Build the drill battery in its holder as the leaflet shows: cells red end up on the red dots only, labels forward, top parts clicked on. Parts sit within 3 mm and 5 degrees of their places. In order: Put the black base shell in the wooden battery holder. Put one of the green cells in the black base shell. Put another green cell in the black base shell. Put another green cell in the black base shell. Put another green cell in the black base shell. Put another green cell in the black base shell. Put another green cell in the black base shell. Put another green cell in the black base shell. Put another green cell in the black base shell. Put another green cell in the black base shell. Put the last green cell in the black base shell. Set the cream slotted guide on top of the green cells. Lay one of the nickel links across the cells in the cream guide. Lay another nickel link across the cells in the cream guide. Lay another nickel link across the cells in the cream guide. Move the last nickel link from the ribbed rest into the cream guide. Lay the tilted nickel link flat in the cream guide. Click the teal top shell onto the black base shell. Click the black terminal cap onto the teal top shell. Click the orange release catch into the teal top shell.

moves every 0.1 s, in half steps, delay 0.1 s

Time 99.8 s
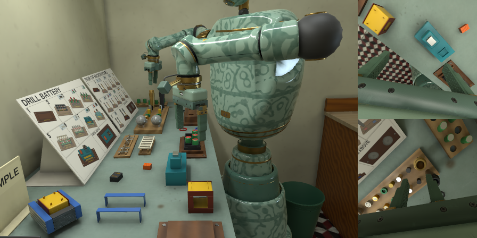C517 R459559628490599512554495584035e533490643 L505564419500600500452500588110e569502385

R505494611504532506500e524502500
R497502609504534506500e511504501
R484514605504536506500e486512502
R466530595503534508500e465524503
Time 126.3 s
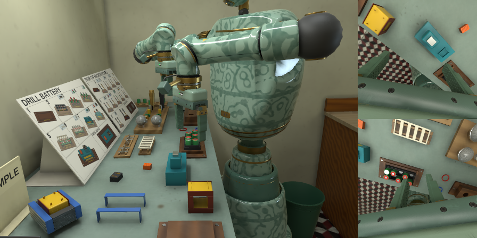C517 R485551500500600499453501588035e456513561 L505564419500600500452500588110e569501385

R439500593502502501500e513506608
R440500593e522504612
R446502596e531502608
R449502598e539500605
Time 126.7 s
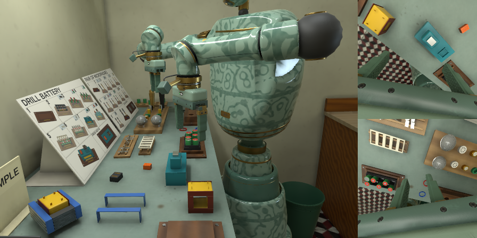C517 R472551520500600499453501588035e459515586 L505564419500600500452500588110e569501385

R453500599e546498599
R458500602
R464502605
R468500604
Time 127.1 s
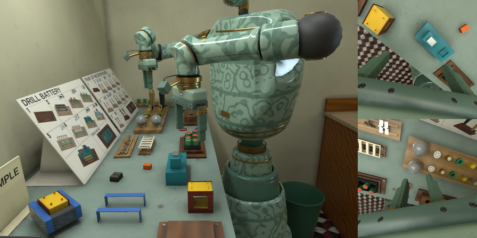C517 R462551541500600499453501588035e469514609 L505564419500600500452500588110e569501385

R472500606
R476500606
R483498607
R487498607
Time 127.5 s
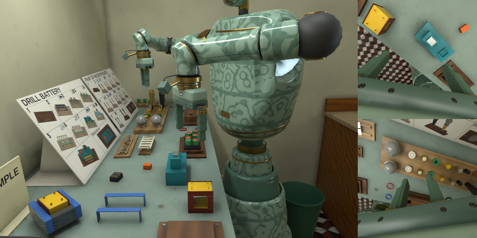C517 R456551565500600499453501588035e485506628 L505564419500600500452500588110e569501385

R490498606
R492498607
R492498607e574464526
R492498607
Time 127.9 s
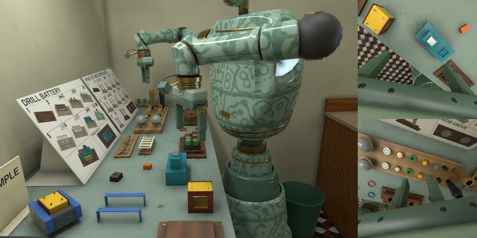C517 R454551588500600499454501589035e504492638 L505564419500600500452500588110e569501385

R492500607
R492500607
R492498607e540494508
R492498607e528506507
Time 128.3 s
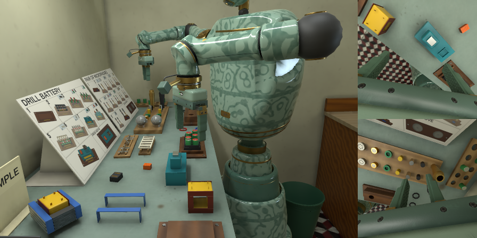C517 R452551612500600499454501589035e516488641 L505564419500600500452500588110e569501385

R492500607
R492500607
R491500604
R491502604
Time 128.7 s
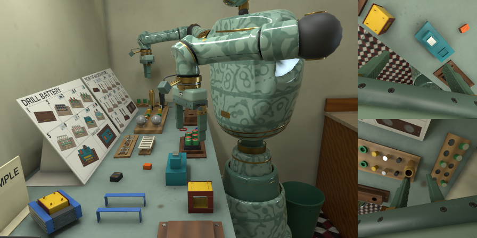C517 R450551636500600499454501589035e521488642 L505564419500600500452500588110e569501385

R491518600502500501500e490524502
R491538589
R492566563
R495590533
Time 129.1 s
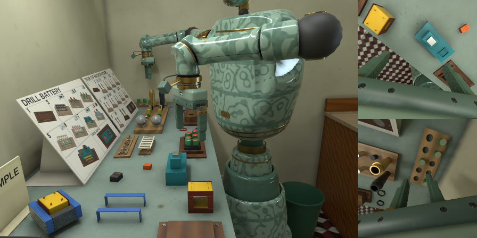C517 R448557657500600499454501589035e519493642 L505564419500600500452500588110e569501385

R497598512502500501500
R498592499
R499572497
R500550496
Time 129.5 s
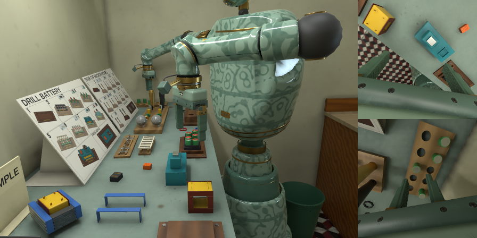C517 R448579660500600499454501589035e513498641 L505564419500600500452500588110e569501385

R499530497
R499518497
hold
hold
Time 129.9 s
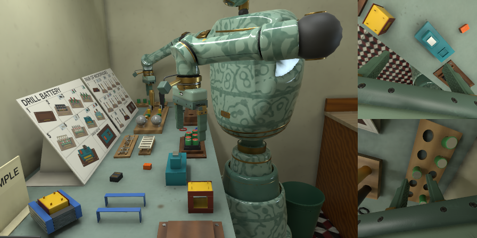C517 R448584659500600500454500589035e511499641 L505564419500600500452500588110e569501385

hold
R502516501
R502532501
R502532501
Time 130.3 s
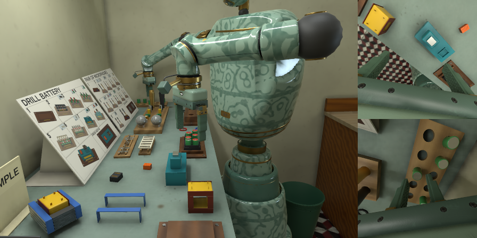C517 R448587659500600500454500589035e511500641 L505564419500600500452500588110e569501385

R500526500
R503518499
R501510498
R500504500
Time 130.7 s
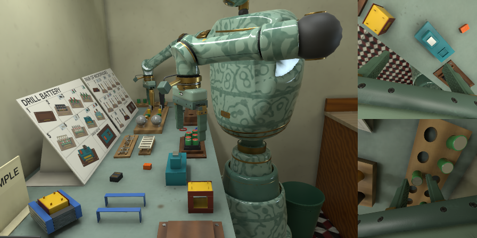C517 R448592660500600500454500589035e508501640 L505564419500600500452500588110e569501385

hold
hold
R500500500500500500465
hold
hold
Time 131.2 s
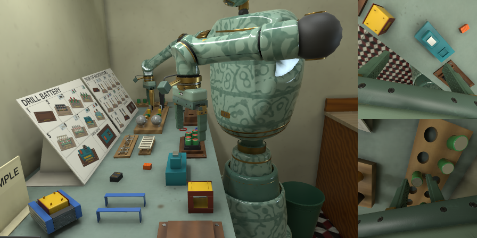C517 R448592660500600500454500589030e508501640 L505564419500600500452500588110e569501385

hold
R502494501
R502478501e515500505
R501456498
